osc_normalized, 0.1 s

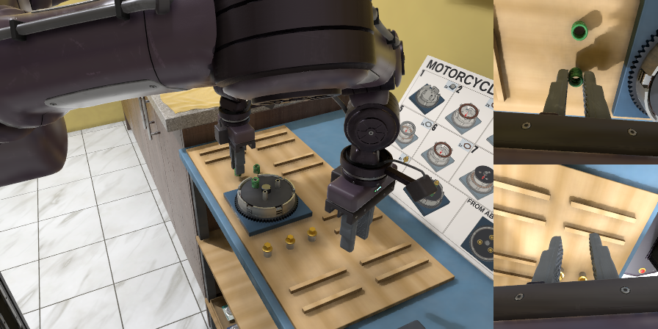R 513 -257 120, 0 0 -100, -94 -34 0, 29. L 468 120 43, 0 0 -100, -1 -100 0, 16. Base. Camera 178 -635 580, 32 77 -55, 91 -40 -4

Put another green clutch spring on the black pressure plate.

[0.000, 0.000, 0.000, 0.000, 0.000, 0.000, 0.47, 0.000, -0.001, 0.101, 0.000, -0.006, 0.006, 0.78, 0.000, 0.000, 0.000]
